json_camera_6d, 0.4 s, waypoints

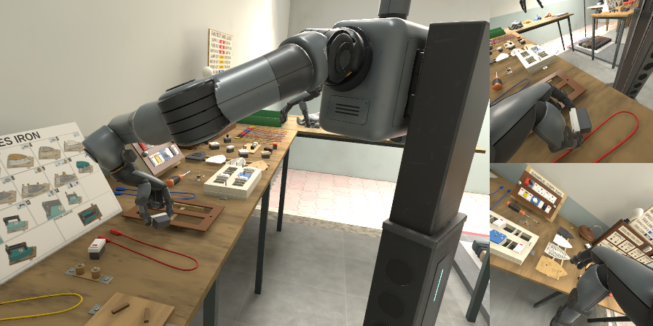R 213 -174 1373, -4 96 28, -88 -17 44, 96, tips 17 -13 122, 29 106 123, 6 107 125, -18 107 121. L -224 139 823, 20 98 -5, -55 7 -83, 24, tips 16 -18 123, 26 -72 125, 6 -44 65, -13 -41 57. Base. Camera 463, 6 -95 -30
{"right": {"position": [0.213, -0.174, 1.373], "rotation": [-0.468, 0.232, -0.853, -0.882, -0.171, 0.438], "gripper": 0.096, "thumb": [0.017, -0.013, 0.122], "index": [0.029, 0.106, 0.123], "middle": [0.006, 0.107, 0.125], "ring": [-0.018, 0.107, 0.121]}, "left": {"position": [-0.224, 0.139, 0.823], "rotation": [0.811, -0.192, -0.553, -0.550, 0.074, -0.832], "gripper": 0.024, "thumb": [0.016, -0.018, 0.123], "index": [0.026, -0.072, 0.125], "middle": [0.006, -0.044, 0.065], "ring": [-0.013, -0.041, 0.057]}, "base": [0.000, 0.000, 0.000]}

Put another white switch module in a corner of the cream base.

{"right": {"position": [0.214, -0.174, 1.372], "rotation": [-0.468, 0.232, -0.852, -0.882, -0.173, 0.438], "gripper": 0.096, "thumb": [0.017, -0.013, 0.122], "index": [0.029, 0.106, 0.124], "middle": [0.006, 0.106, 0.125], "ring": [-0.018, 0.107, 0.121]}, "left": {"position": [-0.192, 0.136, 0.823], "rotation": [0.820, 0.281, -0.498, -0.553, 0.164, -0.817], "gripper": 0.009, "thumb": [0.020, -0.038, 0.119], "index": [0.024, -0.052, 0.120], "middle": [0.006, -0.044, 0.065], "ring": [-0.013, -0.042, 0.057]}, "base": [0.000, 0.000, 0.001]}
